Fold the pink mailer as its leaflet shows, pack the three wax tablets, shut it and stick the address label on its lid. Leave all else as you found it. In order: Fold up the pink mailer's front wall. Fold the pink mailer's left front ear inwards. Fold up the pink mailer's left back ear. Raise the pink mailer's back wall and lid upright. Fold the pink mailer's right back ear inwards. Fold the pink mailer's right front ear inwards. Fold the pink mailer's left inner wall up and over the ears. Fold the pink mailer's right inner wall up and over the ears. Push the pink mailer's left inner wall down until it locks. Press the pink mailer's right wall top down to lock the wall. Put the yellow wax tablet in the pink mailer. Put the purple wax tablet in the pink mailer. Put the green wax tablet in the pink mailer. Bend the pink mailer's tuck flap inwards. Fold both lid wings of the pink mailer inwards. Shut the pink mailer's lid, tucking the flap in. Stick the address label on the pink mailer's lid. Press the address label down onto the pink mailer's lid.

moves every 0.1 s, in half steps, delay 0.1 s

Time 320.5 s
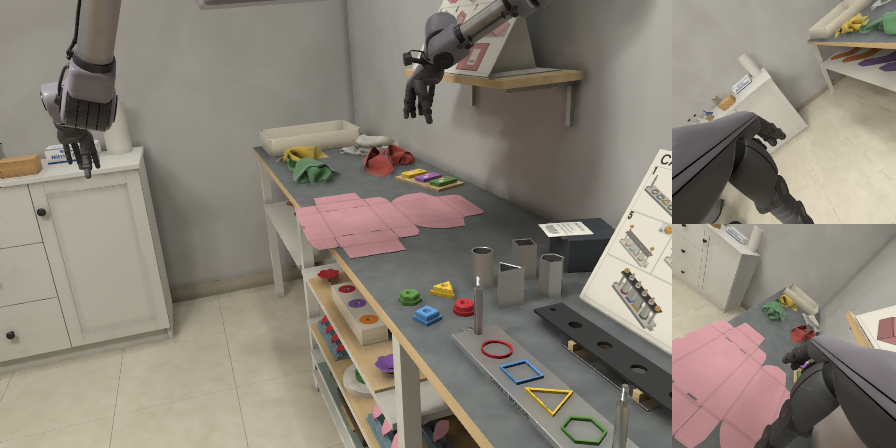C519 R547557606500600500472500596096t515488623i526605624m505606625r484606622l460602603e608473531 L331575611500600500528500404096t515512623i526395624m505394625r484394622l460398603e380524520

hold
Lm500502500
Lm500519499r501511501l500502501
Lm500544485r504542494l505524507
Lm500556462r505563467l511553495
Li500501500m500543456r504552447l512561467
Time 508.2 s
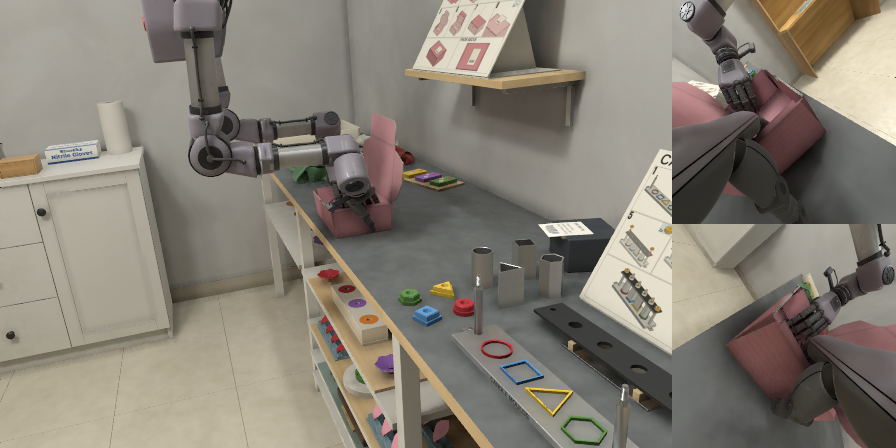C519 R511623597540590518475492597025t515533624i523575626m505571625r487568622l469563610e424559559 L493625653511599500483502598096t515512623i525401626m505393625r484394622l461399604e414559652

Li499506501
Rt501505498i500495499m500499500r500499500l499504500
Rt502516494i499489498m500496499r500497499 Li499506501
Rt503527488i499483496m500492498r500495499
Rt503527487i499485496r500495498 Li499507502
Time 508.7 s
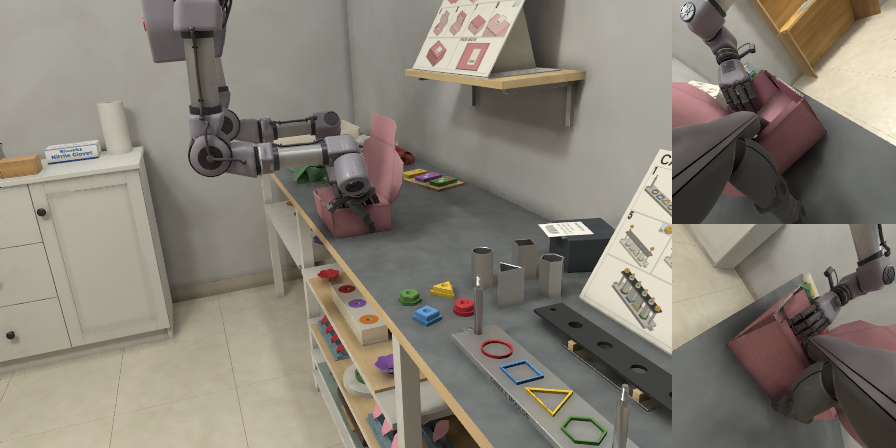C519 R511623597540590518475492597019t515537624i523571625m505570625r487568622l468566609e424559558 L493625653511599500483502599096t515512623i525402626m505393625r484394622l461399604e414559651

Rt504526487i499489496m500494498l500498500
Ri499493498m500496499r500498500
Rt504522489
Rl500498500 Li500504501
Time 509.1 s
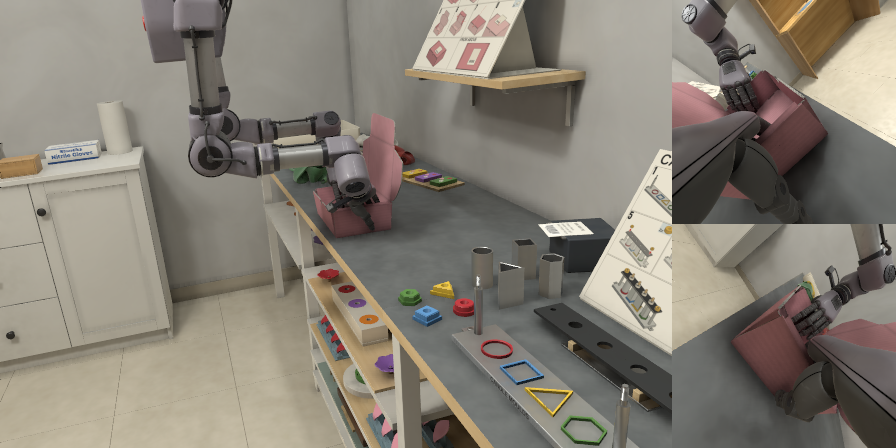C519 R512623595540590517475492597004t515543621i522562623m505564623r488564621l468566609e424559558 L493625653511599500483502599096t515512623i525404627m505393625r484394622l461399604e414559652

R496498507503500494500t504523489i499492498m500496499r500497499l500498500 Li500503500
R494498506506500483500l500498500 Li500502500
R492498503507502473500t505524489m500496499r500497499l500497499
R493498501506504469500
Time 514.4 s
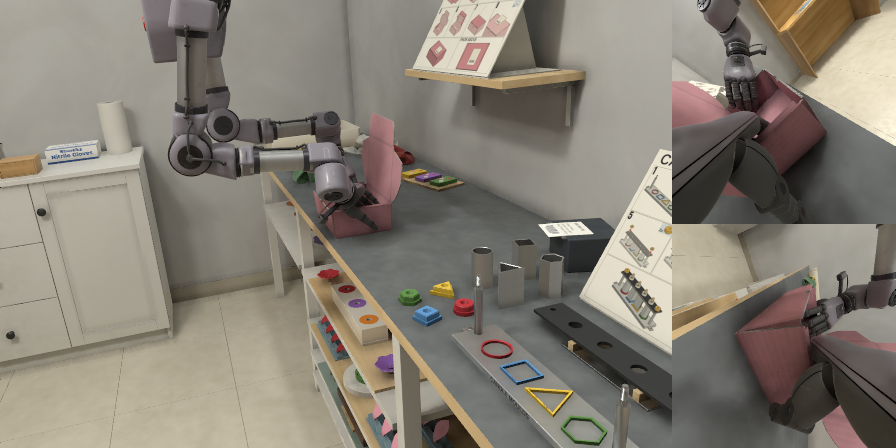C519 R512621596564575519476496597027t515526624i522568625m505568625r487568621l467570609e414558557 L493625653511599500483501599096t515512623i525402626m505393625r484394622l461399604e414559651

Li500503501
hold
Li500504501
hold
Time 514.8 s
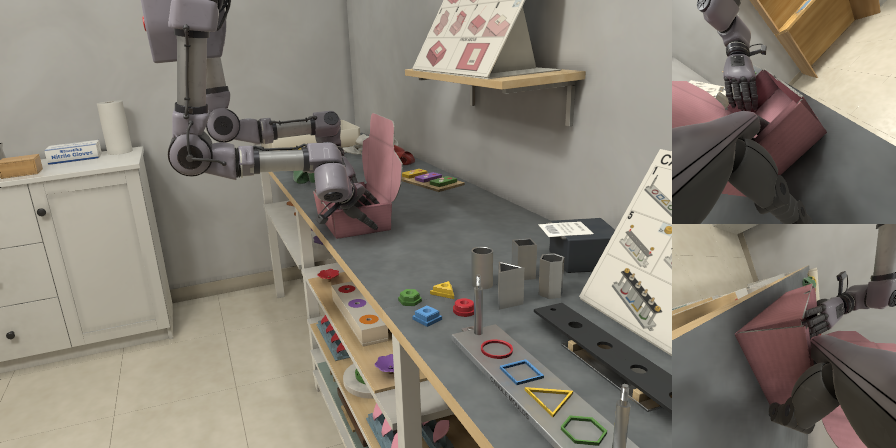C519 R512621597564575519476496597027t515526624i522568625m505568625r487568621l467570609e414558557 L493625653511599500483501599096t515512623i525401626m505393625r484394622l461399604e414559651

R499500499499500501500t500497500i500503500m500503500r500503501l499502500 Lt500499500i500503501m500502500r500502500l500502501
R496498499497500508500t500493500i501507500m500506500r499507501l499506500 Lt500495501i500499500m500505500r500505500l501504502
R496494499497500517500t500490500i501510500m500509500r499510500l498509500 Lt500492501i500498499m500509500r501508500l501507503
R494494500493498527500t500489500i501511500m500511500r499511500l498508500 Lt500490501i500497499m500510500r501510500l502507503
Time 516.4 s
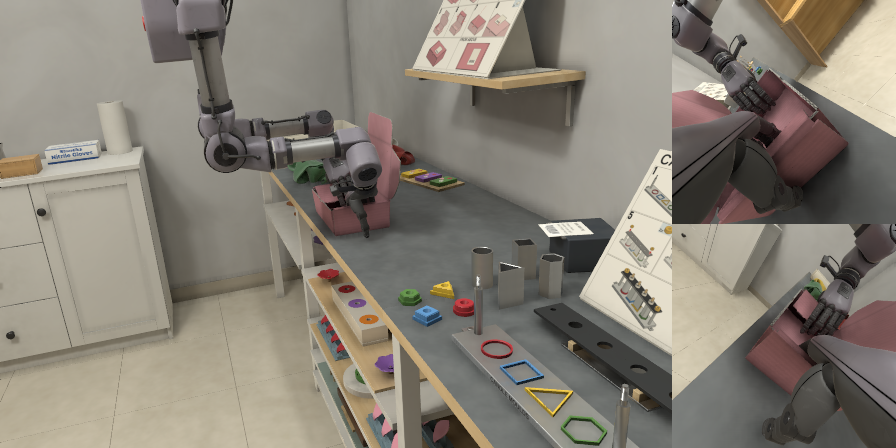C519 R506624596512599503476500597064t515507624i524586625m505586625r486587622l464587609e431559566 L495623652523597503477503597058t515483624i525405626m505416625r485404622l463412609e409559648

R500514497i500500501 L507502496500496483500t500492499i500504500m500503500l500501500
R499514499 L507502496501498484500t500490498i500504500m500503499
L507502493500500483500t500489498i500504500m500504499
Ri500502501 L507502493500500483500t500487498i500504500r500501500l500501500
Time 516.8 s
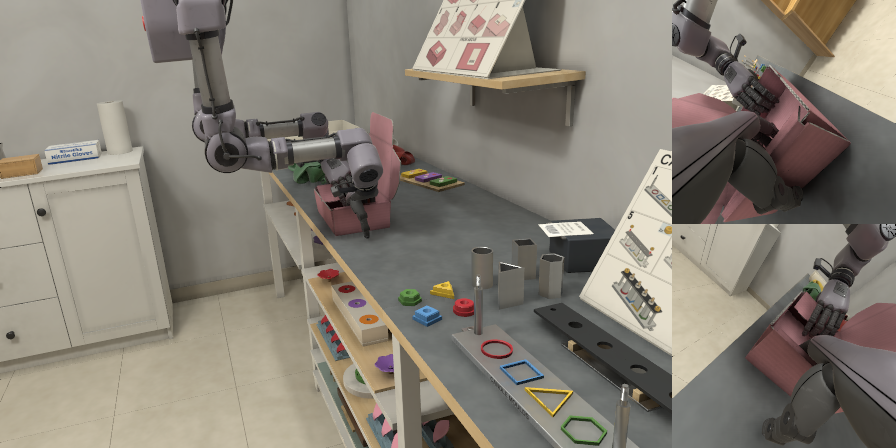C519 R506624596512599505476498597063t515507624i524585625m505586625r486587622l464586609e432559565 L497623651534594504476505597054t515483624i524409626m505420625r485404622l464413609e405558647

L506502492500500486500t501485498i500504500m500503500
L506502492499500490500t501485498i500504500l500501500
Ri500505501 Lt501483497m500502500r500501500l500501500
Lt501482497i500503500r500502500l500501500
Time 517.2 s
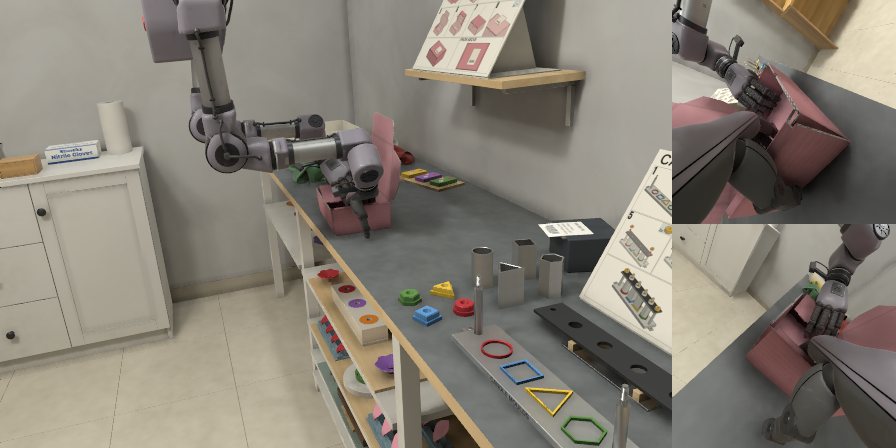C519 R506624596511599505476498597062t515507624i524583625m505586625r486587622l464586609e432559565 L498623651542591505476506597051t516482624i524412626m505422625r485405622l464414609e403558647

Ri501506501 Lt501481496i500503500l500501500
Ri501507501 Lt501480496i500504500m500503499r500502500l500501500
Lt501479496r500502500l500501500
Ri501508500 Li500504501l500501500
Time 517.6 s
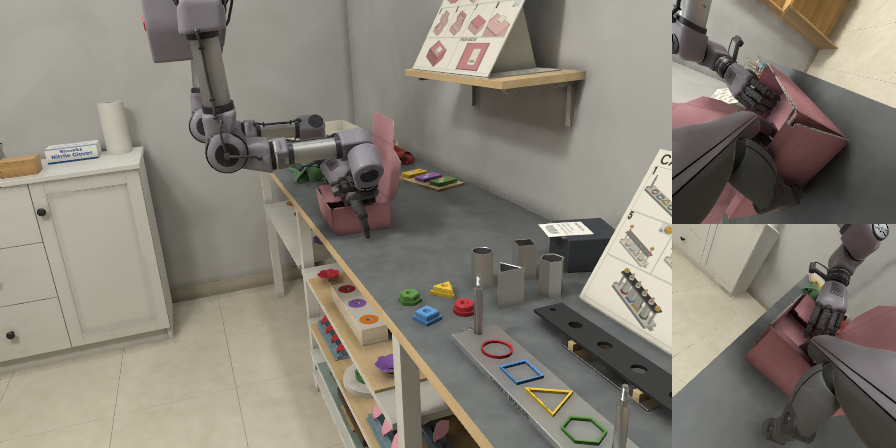C519 R506624596511599505476498597062t515507624i524583626m505586625r486587622l464586609e432559565 L498623651542591505476506597048t516481624i524413626m505423624r485406622l464416609e403558647

Lt501478495i500504501r500503500l500501500
Ri501509500 Lt501477494i500505500m500503500l500501500
Ri501510500 Lt502476494i500506500r500503500l500501500
Lt502475494i500506500r500503500l500501500
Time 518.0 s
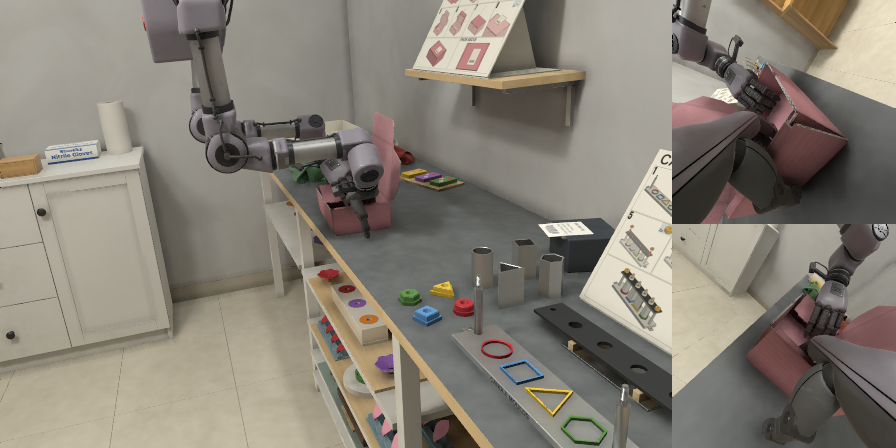C519 R506624596511599505476498597062t515507624i524584626m505586625r486587622l464586609e432559564 L498623652542591505476506597046t515480624i524415626m505424624r485407622l464417609e403558647

Lt502475493i500505500m500503499r500504500l500501500
Ri501506499 Lt503474493i500506500m500504499l500501500
Lt503474493l500501500
Ri500499500 Lt503474492i500507500m500504499r500505500
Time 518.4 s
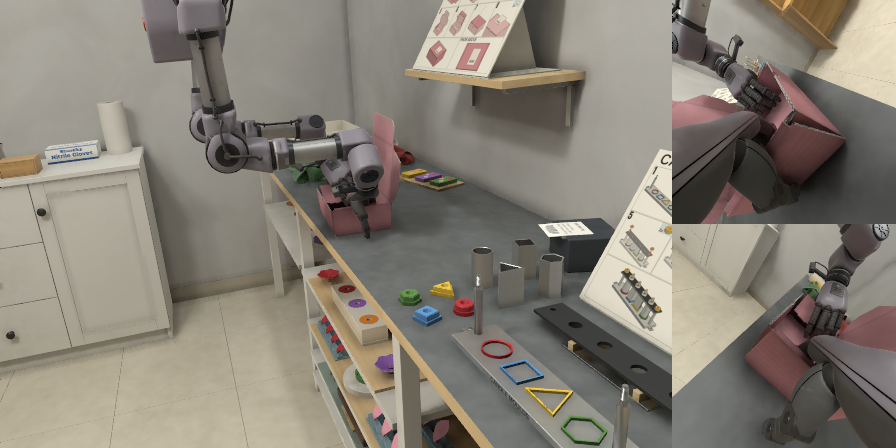C519 R506625596511599505476498597067t515507624i525593625m505586625r486587622l464586609e432559564 L498623651542591505476506597043t515478623i524416626m505424624r485407622l465418609e403558647

Li500506500r500505500
Ri500497500 Lt503475493i500506500
Ri500496500 Lt504476494i500505501
Ri499495501 Lt504478494i500504500l500499500
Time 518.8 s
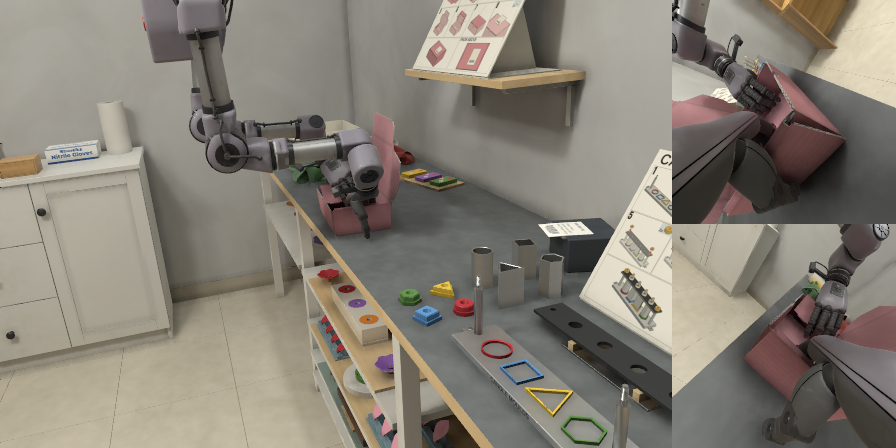C519 R506625596511599505476498597067t515507624i525592625m505586625r486587622l464586609e432559564 L498623651542591505476505597043t514478623i524416626m505424624r485407622l465419609e403558647

Ri499494501 L499498496t504475493i500506500r500505500
Ri499493501 L501498501496506499500t504474493i500508500r500505500
Ri499492501 L503496506496510499500t504474492i500507500r500505500l500501500
Ri499491501 L507496507i500507500m500505499r500505500
Ri499490501 L510496507t502476493i500509500r500505500
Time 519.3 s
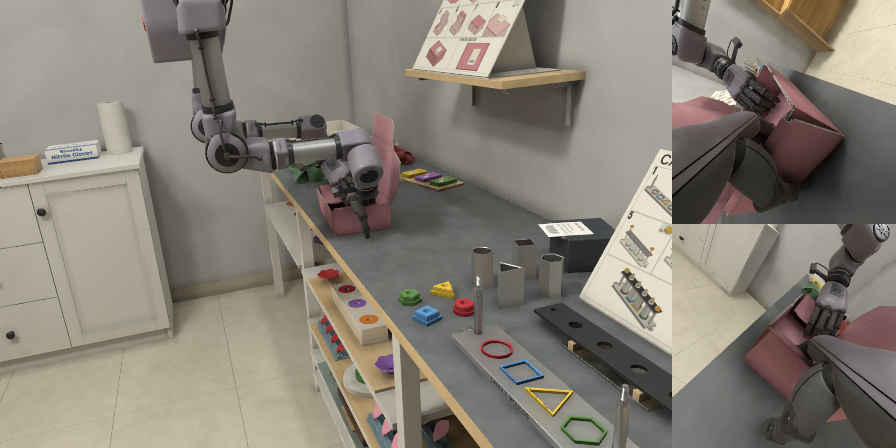C519 R506625596511599505476498597067t515507624i525592625m505586625r486587622l464586609e432559565 L499623651542591504479505598042t516476623i524414626m505424624r485407622l465418609e404559648

Ri499488501 L511496508i500510500r500505500
Ri499487501 L508496508
Ri499486501 L504496510
Ri499484501
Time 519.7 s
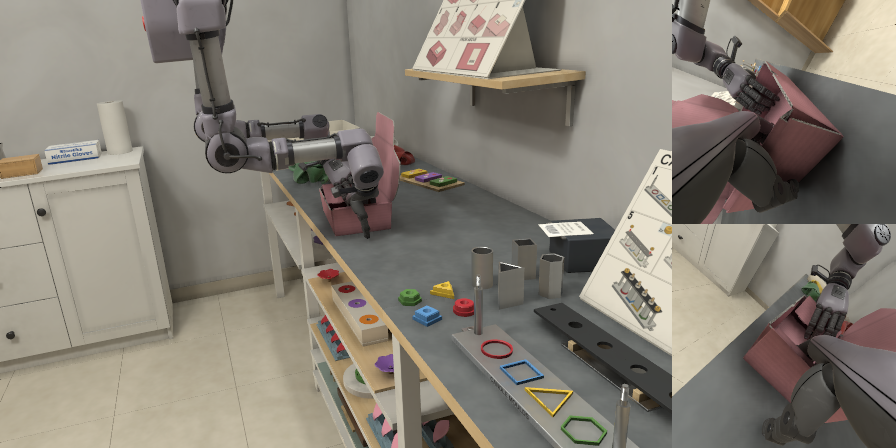C519 R506625596511599505477497597067t515507624i525592625m505586625r486587622l464586609e432559565 L500624652542591504480505598041t515475623i524414626m505423624r485406622l465419609e406559649

Ri498484500 L501494510t504479494i500509501m500507499r500507500l500499500
Ri499484500
L500494508
L500496508i500510500r500506500l500501500
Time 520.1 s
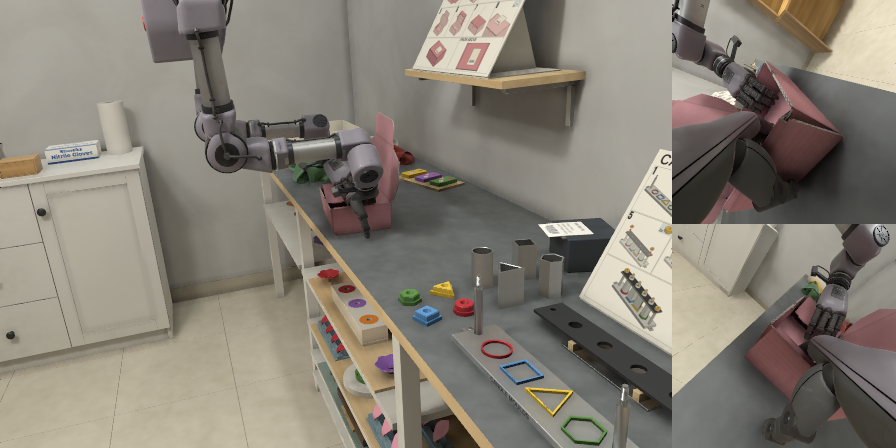C519 R506624596511599506477497597064t515507624i524586625m505586625r486587622l464586609e432559565 L500624653542591504480505598041t515475623i524414626m505423624r485406622l465418609e406559650

L500496508494500497500
Ri499492500 L501496507
Ri500495500 L501496507493500499500
Ri500497500 L501496507
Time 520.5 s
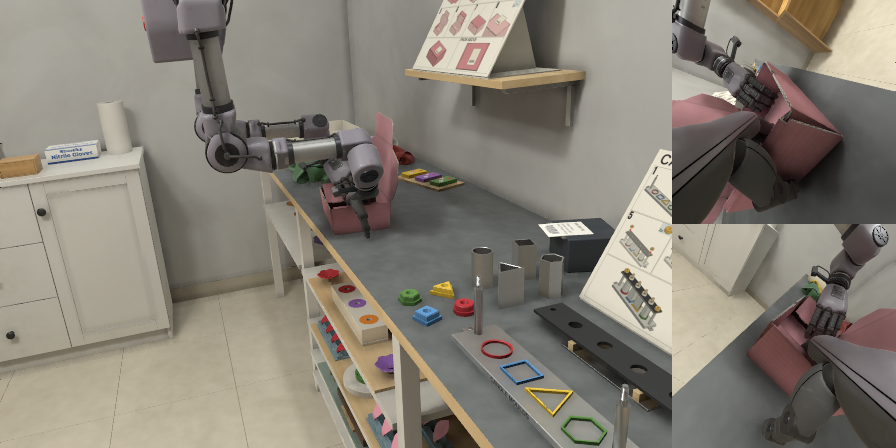C519 R506624596511599505476498597061t515507624i524580625m505586625r486587622l464586609e432559565 L500624654542591504481505598041t514475623i524415626m505423624r485406622l465419609e405559651

Ri500498500
Ri500499500 L500496508494500497500
Ri500500501 Lt505479494i500509500m500507498r499507500l500499500
Ri500501501 L501494510i500509500r499507500
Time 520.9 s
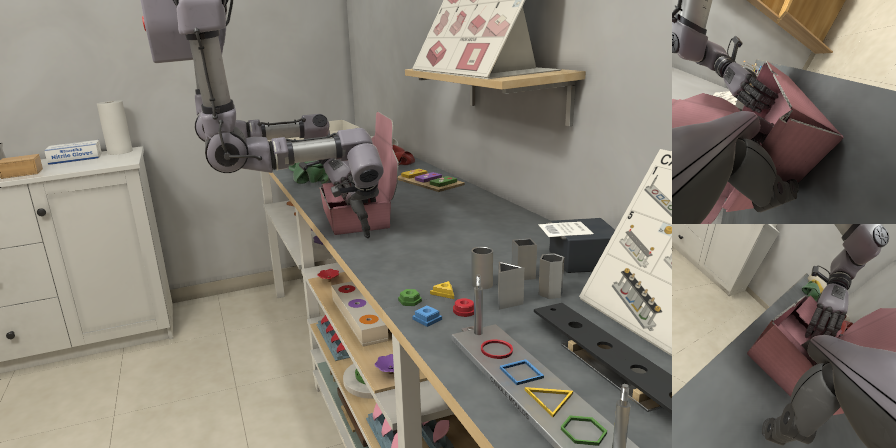C519 R506624596512599505477498597061t515507624i524581625m505586625r486587622l464586609e432559565 L500624654542591503481506598041t514474623i524415626m505423624r485406622l465419609e405559652

Ri500501501 L501494510i500510500r499507500
Ri500502501 Li500510500r499507500
Ri500503501 L500496508i500510500r499507500
Lt505480494i500509500r499507500l500501500
Ri500504501 Li500509500r499507500
Ri500505501 Li500509500r499507500
Li500509500r499507500l500499500
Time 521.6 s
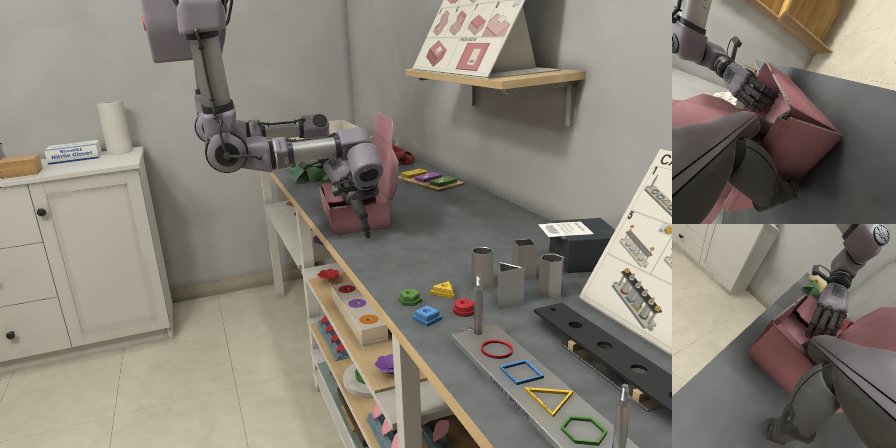C519 R506624596512599504477499597062t515507624i524583626m505586625r486587622l464586609e432559565 L500624655542591503481506598040t515474623i524415626m505423624r485406622l465419609e405559653

Ri501506500 Li500509500r499507500
Ri501507500 Li500509500r499507500
Li500509500m500508498r499507500l500501500
Ri501508500 L500496506493500499500t503487497i500506500m500505499r499504500
Rl500501500 L499496501494504497500t501497499i500501500m500501500r500501500l500501500
Ri501509500 L500496497494508497500t500501500i500499500m500499500r500499500l500499500
L500498494l500498500
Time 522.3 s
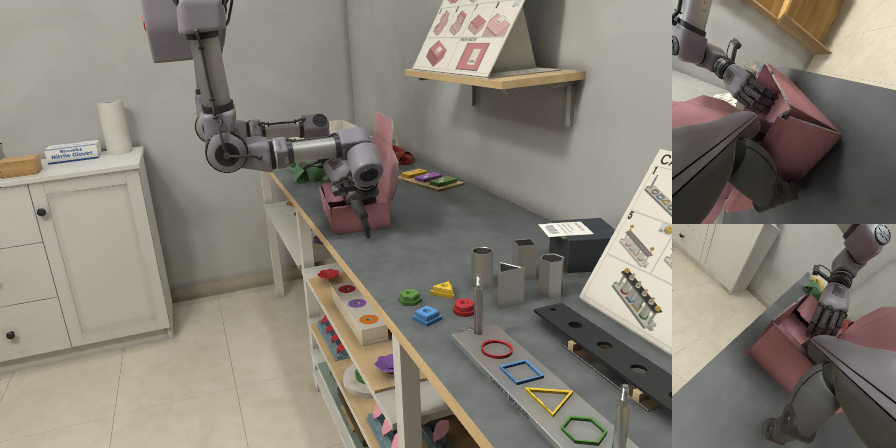C519 R506624596512599504477499597062t515507624i524583625m505586625r486587622l464587609e432559566 L500623655543590502483506598043t515476623i524413625m505422624r485406622l465419609e405559653

Ri501510500 L499500496494504500500t500498500i500500501m500499500r500498500l499497500
Ri501511500 L500500494494502500500t499498499i500500501m500499500
Rl500499500 L501498493492500500500t499500499i500497500m500496500r500496500l499497500
Ri501512500 L504498493487500499500t499508500i501493499m500492500r499493500l499495500
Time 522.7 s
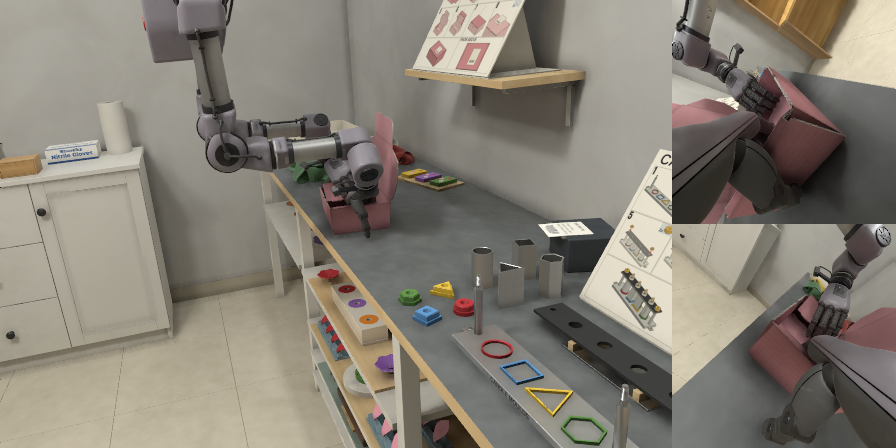C519 R506624596512599504476499597063t515507624i524585625m505586625r486587622l463587609e432559565 L501623654543590498485509598050t515481623i524411626m505421624r485404622l464416609e406559654

Ri501509500 L506496494483500497500t500515501i501488499m500490501r499491500l498493499
L508492497476502496500t500518501i501488499m500490501l499493498
L507488501470502496500t500517500i501494500m500494501r500496500
L506484506467500496500t500512499i500499500r500499500l500498499
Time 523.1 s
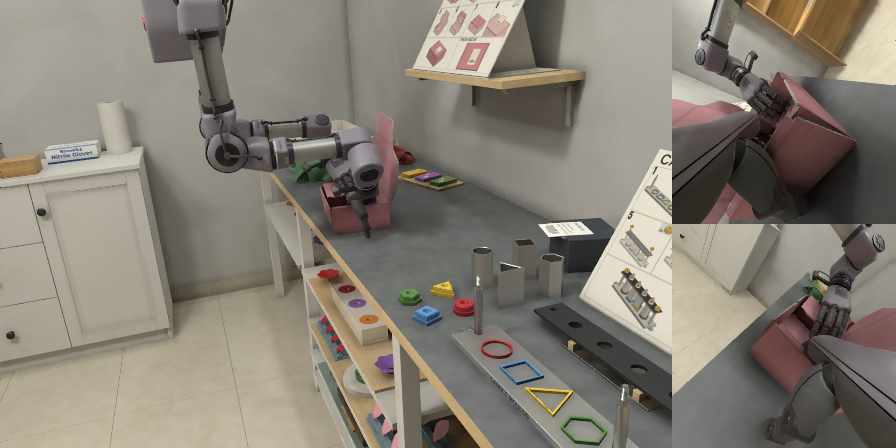C519 R506624596512599504476499597064t515507624i524587625m505586625r486587622l464587609e432559565 L503621652545587483486526595082t515500624i526397625m505409625r484394622l462408608e407560662

L503482506467500496500t500503500i500504501r500503500l500501500
Ri501508500 L500478506473500496500t500498500i499506500r501506500
L499478507477500497500t500497501r501509500
Ri501508501 L497486506i500504500r501510500
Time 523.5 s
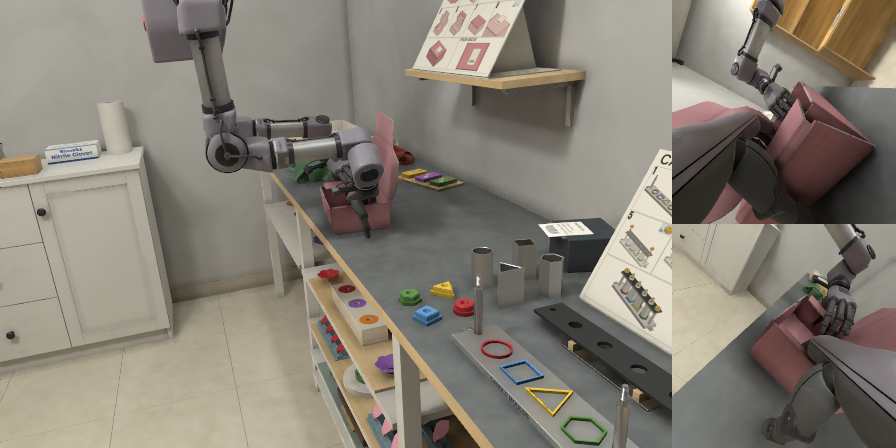C519 R506624596512599504476499597064t515507624i524587625m505586625r486587622l464587609e432559565 L503617652548581467487544589083t515503624i525403626m505408625r484398622l463412609e407560670

Li500505500r500505500
Lt500493501i500502501m500501500r500505500l500499500
Lt500490501i500502501m500502500r501506500
hold
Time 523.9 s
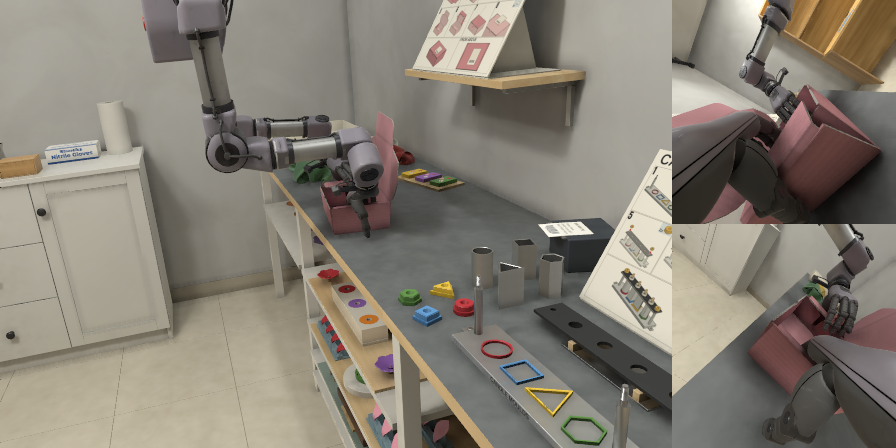C519 R506624596512599504476499597064t515507624i524586626m505586625r486587622l464587609e432559565 L503615653548580464487547587078t515501625i525406626m505409625r485407622l463412610e407559673

Ri501509499 Lt501492500i500502500
Lt501491501i500502500m500501500r500501500
Lt501490501i500503500m500502500
Ri501509499 Lt501488501i500503500m500503500r500502500l500501500
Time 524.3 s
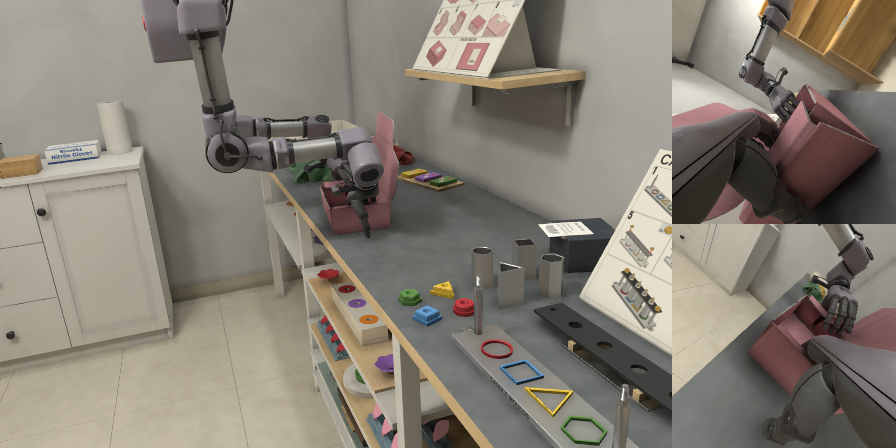C519 R506624596512599504476499597064t515507624i524586626m505586625r486587622l464587609e432559565 L503616653548580465487547588074t514498625i525408626m505410625r485409622l463412609e407559673

L499496496t501487500i500503500r500502500
L499488496t501486500i500503500
L497482494m500501500l500501500
L499478496t501490500i501500500r500502500
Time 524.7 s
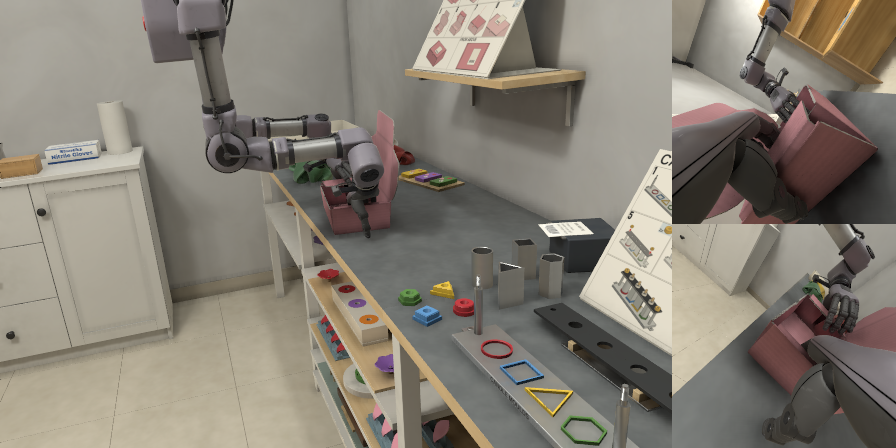C519 R506624595512599504476498597064t515507624i524587625m505586625r486587622l464587609e432559565 L503614653548580465487546588070t514497625i524412626m505413625r485408622l463413609e407559673

Ri501507499 L500476497493500499500t501493500i500498500m500499500r500501500
L500476503484502499500t501495501i500496500
L500482506483502497500t501496501m500498500
L500490506t501497501i500497500r500501500
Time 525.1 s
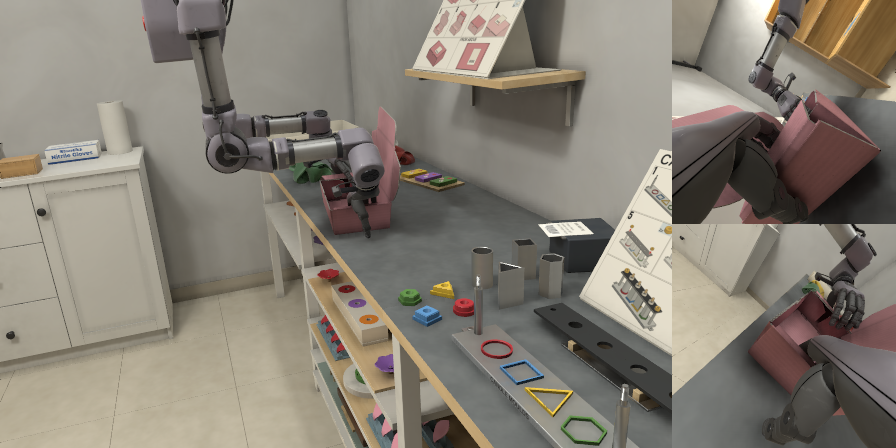C519 R506624595511599505476498597065t515507624i524588625m505586625r486587622l464587609e432559564 L503610653548578460488552585074t514499625i524410626m505412625r485407621l464414609e406559674

Ri501506500 L499496501496500499500t501494500i500499499
Ri501506501 Lt500488500i500502500m500501500r500502500
Lt500482500i500506500m500503499
Ri501505501 L499504499501500501500t500484501i500505501m500502500l500499500
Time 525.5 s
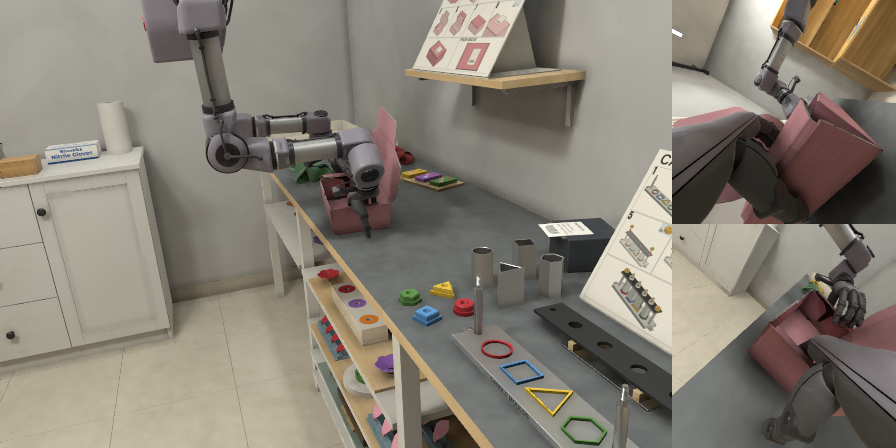C519 R506624595511599505476498597064t515507624i524588625m505586625r486587622l464587609e432559564 L504609653549576457489554583074t515499624i524409626m505412625r485407621l464414609e406559677

L499514496504500501500t500494502i500498501m500495501r500498501l499494498
L499522493506500500500t501506501i501489500m500487501r500496500l498489496
L500522494503500500500t501510500i501487499m500485500r500495500l498489496
L500514497t500509498r499493500l498492497
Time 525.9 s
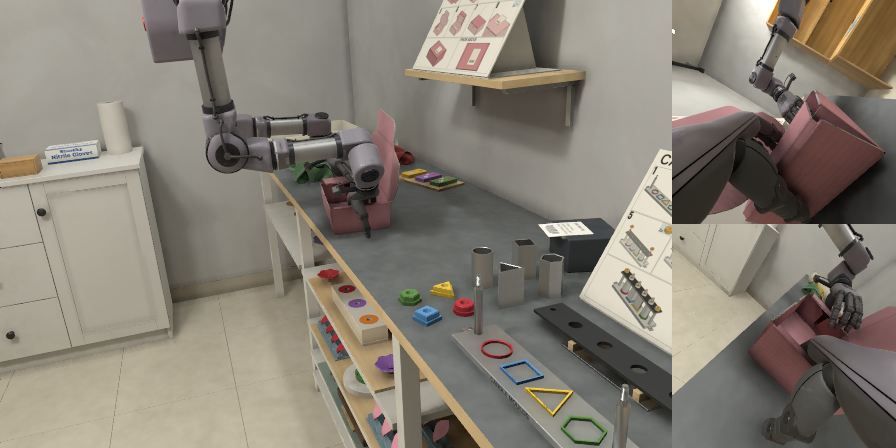C519 R506624595511599505476498597064t515507624i524587625m505586625r486587622l464587609e432559564 L504612652549577460488552585083t515503625i525404627m505405626r485404622l462406607e407559675

Ri501505500 L497504500494500500500t500506498
L496496499487500499500
L497490503480500497500t500503499
L496486507475498494500t500501500
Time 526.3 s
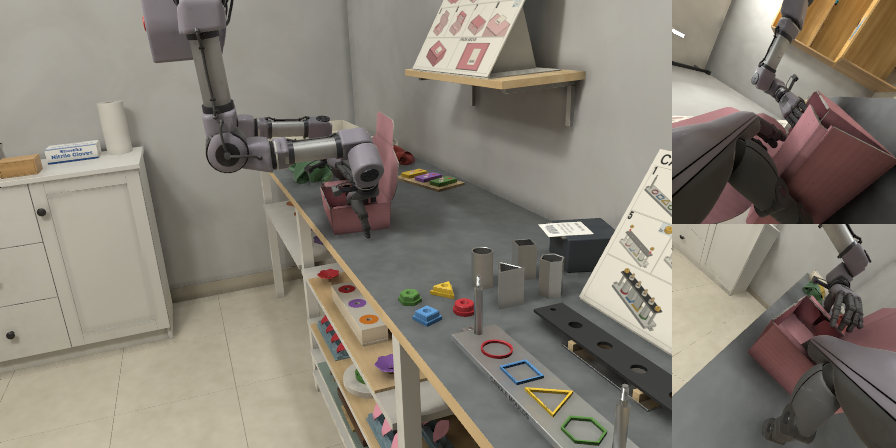C519 R506624596511599504476499597064t515507624i524587625m505586625r486587622l464587609e432559565 L504612652549574455489557581096t515511623i526398626m505398626r484398622l461401605e408559676

L493486510470496490500
L492486511467492487500t500498501
L493488513467490487500t500496501
L493490513470490487500
